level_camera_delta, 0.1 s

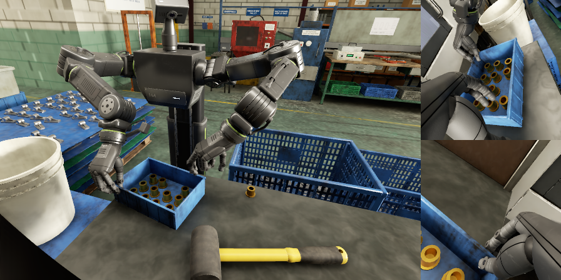R -227 372 414, 17 98 -6, -35 0 -94, 0, tips 12 32 105, 17 44 106, 3 44 104, -11 41 102, -23 41 92. L 3 330 449, 0 100 9, 99 -1 15, 54, tips 13 -6 104, 20 -72 105, 5 -73 105, -8 -33 54, -19 -33 48. Camera 424, 1 48 88, 100 -3 0

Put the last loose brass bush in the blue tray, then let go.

R500500500t500513495i500493497m500499500r501497499l500500500 L559506501510479508499t500500500i500500500m500500500r500500502l501501503
